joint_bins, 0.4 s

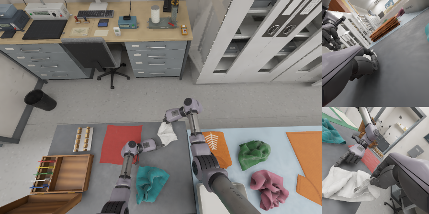R joints 22 -6 67 49 -95 -100, 473 -55 927, 1 31 -95, -23 93 30, 0, tips 15 37 125, 21 49 125, 5 51 126, -12 43 56, -28 40 51. L joints -5 -7 73 58 -62 -100, 330 33 787, 12 -35 -93, -28 89 -37, 0, tips 33 -78 94, 26 -110 121, 5 -40 64, -11 -37 59, -27 -37 55. Torso joints 647. Base. Camera 220 -2 1737, 41 -1 -91, -3 -100 0

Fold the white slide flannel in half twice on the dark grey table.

139 127 108 127 135 122 0 128 128 128 128 128 128 128 128 128 128 128 128 128 128 128 128 128 128 128 128 128 0 128 128 128 128 128 128 128 128 128 128 128 128 128 128 128 128 128 128 128
